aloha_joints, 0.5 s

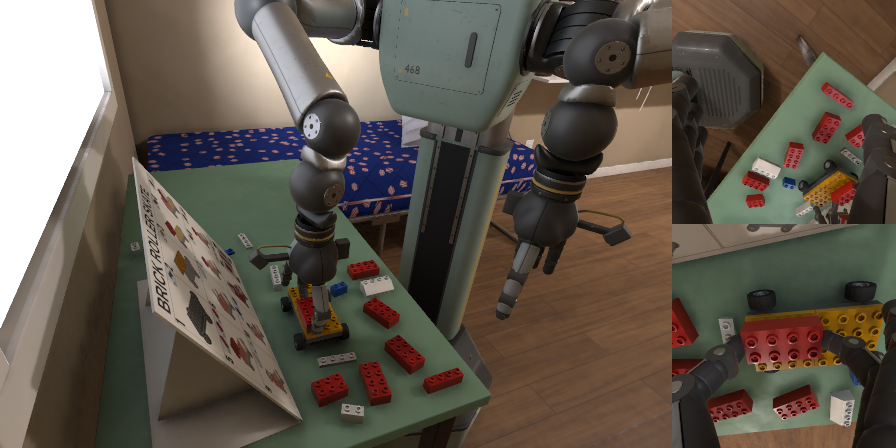R joints 96 -3 -121 74 -64 15 -69, 541 27 67, -2 -4 -100, -53 -85 5, 57, tips 0 -39 145, 23 82 144, 0 36 146, -23 77 145. L joints 119 64 -123 135 -76 4 -22, 378 298 172, -1 0 -100, 100 -1 -1, 126, tips 0 76 145, 23 -74 147, 0 -74 147, -23 -74 147. Torso joints 682. Base. Camera 928 355 530, -70 -51 -50, -62 79 5
[2.072, 1.109, -2.145, 2.349, -1.333, 0.074, -0.391, 1.00, 0.000, 0.076, 0.145, 0.023, -0.074, 0.147, 0.000, -0.074, 0.147, -0.023, -0.074, 0.147, 1.684, -0.060, -2.107, 1.293, -1.117, 0.256, -1.211, 0.45, 0.000, -0.039, 0.145, 0.023, 0.082, 0.144, 0.000, 0.036, 0.146, -0.023, 0.077, 0.145, 0.682, 0.000, 0.000, 0.000]

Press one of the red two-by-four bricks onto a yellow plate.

[2.072, 1.109, -2.145, 2.349, -1.333, 0.074, -0.391, 1.00, 0.000, 0.076, 0.145, 0.023, -0.074, 0.147, 0.000, -0.074, 0.147, -0.023, -0.074, 0.147, 1.678, -0.064, -2.112, 1.284, -1.114, 0.255, -1.214, 0.33, 0.000, -0.013, 0.139, 0.023, 0.082, 0.144, 0.000, -0.002, 0.133, -0.023, 0.077, 0.145, 0.682, 0.000, 0.000, 0.000]
